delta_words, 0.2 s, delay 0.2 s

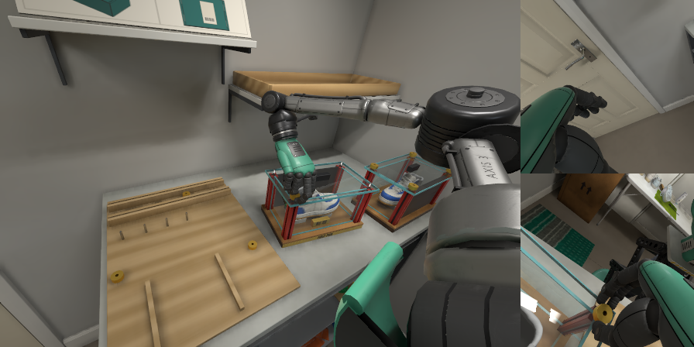R 117 316 434, 0 100 1, 50 0 -87, 20, tips 15 29 124, 24 64 125, 6 65 125, -10 40 66, -21 39 59. L -469 121 7, 0 100 0, 66 0 -75, 96, tips 15 12 123, 21 -106 124, 4 -106 125, -13 -107 122, -28 -104 102. Base. Head -42 26. Camera 491, 5 52 85, 100 -9 0

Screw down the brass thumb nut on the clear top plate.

R left 1 down 1 cw 27 close 19t502518494i498491497m500491497r500500495l501501495 L right 0 B500500500
